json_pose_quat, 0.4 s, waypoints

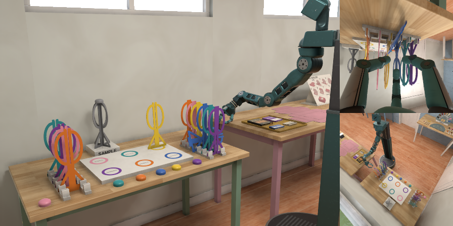R 620 56 880, -8 86 -50, -91 14 39, 32, tips 0 -24 152, 21 12 152, -21 12 153. Base. Camera -602 1796 1416, 69 -69 -22, -71 -70 -2
{"arm": {"position": [0.620, 0.056, 0.880], "rotation": [0.242, -0.488, 0.714, 0.439], "gripper": 0.032, "thumb": [0.000, -0.024, 0.152], "index": [0.021, 0.012, 0.152], "middle": [-0.021, 0.012, 0.153]}, "base": [0.000, 0.000, 0.000]}

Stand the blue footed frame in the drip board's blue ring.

{"arm": {"position": [0.620, 0.059, 0.834], "rotation": [0.242, -0.489, 0.714, 0.439], "thumb": [0.000, -0.025, 0.152]}}
